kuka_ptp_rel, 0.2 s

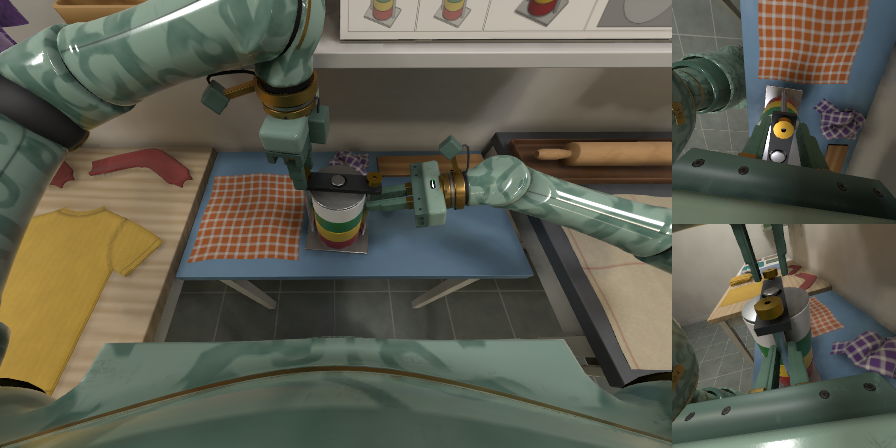R joints 57 61 -69 123 -70 35 -70, 408 -73 148, 8 94 -34, 100 -8 0, 13. L joints 97 22 -75 111 139 -131 37, 419 52 217, 0 0 -100, 99 -17 0, 36. Torso joints 269. Base. Camera 161 -1 505, 48 0 -88, -1 -100 0

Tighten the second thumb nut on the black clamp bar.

R: PTP_REL {A1 0.16, A2 0.09, A3 0.02, A4 0.17, A5 -0.08, A6 -0.01, A7 0.24}
R: GRIP(8.7)
L: PTP_REL {A1 4.06, A2 0.42, A3 -4.22, A4 -0.26, A5 -0.95, A6 5.48, A7 17.70}
SET_torso({t1 -1.0})
